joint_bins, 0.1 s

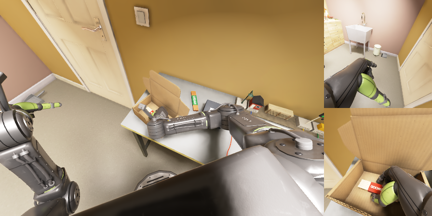R joints 43 28 -86 110 -4 -98 154, 458 -95 20, 52 29 -80, 48 -88 -1, 22, tips 16 21 124, 15 72 126, 6 44 70, -10 41 61, -22 39 55. L joints 21 12 -3 143 -19 -113 80, 449 294 279, 71 -18 -68, -25 -97 -1, 72, tips 15 12 123, 16 -105 124, 6 -44 74, -10 -40 66, -21 -39 60. Torso joints 456. Base. Head -18 55. Camera 91 -22 614, 54 -18 -82, -31 -95 0

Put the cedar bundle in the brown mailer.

130 128 131 133 131 123 124 58 128 128 128 128 128 128 128 128 129 128 128 128 128 128 128 128 128 128 128 128 128 128 190 128 128 128 128 128 128 128 128 128 128 128 128 128 128 128 128 128 128 128 128 128
